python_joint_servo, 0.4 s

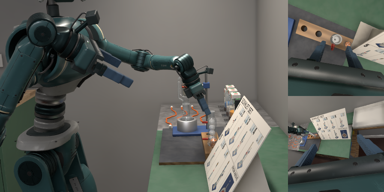R joints -14 53 64 125 -76 91 1, 339 -400 447, 70 48 -53, 40 -88 -27, 110. L joints 58 46 -67 102 -132 83 64, 531 233 190, 38 8 -92, 22 -98 0, 56. Torso joints 488. Base. Camera 546 -1320 580, -16 97 -20, 99 15 -6
right.servo_j([-0.248, 0.929, 1.115, 2.186, -1.334, 1.592, 0.009])
right.gripper.move(0.110)
left.servo_j([1.012, 0.800, -1.163, 1.785, -2.303, 1.453, 1.120])
left.gripper.move(0.056)
torso.move(0.488)
base.move(0.000, 0.000, 0.000)

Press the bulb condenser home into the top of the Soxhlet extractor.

right.servo_j([-0.247, 0.930, 1.116, 2.185, -1.332, 1.593, 0.010])
left.servo_j([0.974, 0.753, -1.222, 1.634, -2.353, 1.315, 1.089])
left.gripper.move(0.053)
